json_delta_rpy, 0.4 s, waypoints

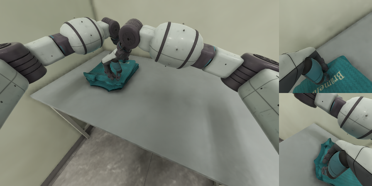R 692 161 901, -1 -1 -100, 39 92 -1, 12, tips 21 41 153, 30 74 154, 6 74 154. L 977 147 865, -13 5 -99, -93 34 13, 3, tips 21 -41 154, 30 -65 156, 5 -64 155. Base. Head 2 46. Camera 260 3 1222, 70 3 -72, 4 -100 0

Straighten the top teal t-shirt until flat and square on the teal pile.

{"right": {"position": {"x": 0.2, "y": 0.1, "z": -0.1}, "thumb": {"thumb_x": 0.1, "thumb_y": -0.1, "thumb_z": 0.0}, "index": {"index_x": 0.3, "index_y": 0.7, "index_z": 0.8}, "middle": {"middle_x": 0.0, "middle_y": 0.2, "middle_z": 0.1}}, "left": {"position": {"x": -1.4, "y": 1.0, "z": -1.9}, "rotation": {"roll": 0.0, "pitch": 0.1, "yaw": 0.0}, "grip": 0.00, "thumb": {"thumb_x": 1.9, "thumb_y": -23.0, "thumb_z": -7.5}, "index": {"index_x": -1.2, "index_y": 14.5, "index_z": -5.5}, "middle": {"middle_x": 1.1, "middle_y": 5.4, "middle_z": -3.2}}}
